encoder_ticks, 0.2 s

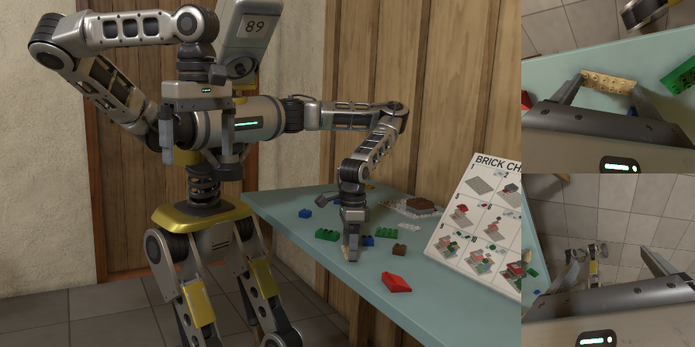R joints -13 129 31 103 -50 92 -151, 369 -321 343, 0 0 -100, 0 -100 0, 110. L joints 91 52 -118 129 -107 69 126, 314 187 18, 0 0 -100, -73 69 0, 89. Torso joints 348. Base. Camera 1036 -780 497, -72 65 -23, 67 74 1
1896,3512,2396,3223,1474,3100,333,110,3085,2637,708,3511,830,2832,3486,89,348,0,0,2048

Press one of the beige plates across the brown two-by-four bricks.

1898,3512,2397,3222,1475,3102,333,110,3119,2661,715,3534,862,2850,3456,79,348,0,0,2048
